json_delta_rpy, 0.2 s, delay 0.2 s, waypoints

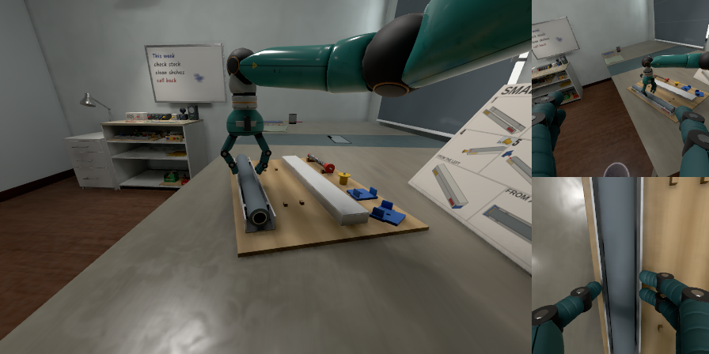R 646 -228 65, 0 0 -100, -27 -96 0, 44, tips 0 -31 145, 12 30 146, -12 30 146. L 389 255 453, 69 -68 -27, -73 -64 -25, 126, tips 0 75 145, 12 -74 147, -12 -74 147. Base. Head -28 21. Camera 183 -43 232, 83 -43 -36, -46 -89 0

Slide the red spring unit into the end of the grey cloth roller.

{"right": {"position": {"x": 3.9, "y": -35.8, "z": 50.0}, "rotation": {"roll": -2.1, "pitch": -7.6, "yaw": 3.0}, "grip": 0.26, "thumb": {"thumb_x": 0.0, "thumb_y": 6.1, "thumb_z": 0.0}, "index": {"index_x": 0.0, "index_y": -6.7, "index_z": 0.0}, "middle": {"middle_x": 0.0, "middle_y": -6.5, "middle_z": 0.0}}, "left": {"position": {"x": -0.2, "y": 0.5, "z": 0.8}, "rotation": {"roll": 0.1, "pitch": 0.1, "yaw": 0.1}}, "base": {"forward": -0.5, "left": 0.4, "turn_left": 0.0}, "head": {"pan": 0.1, "tilt": -0.1}}
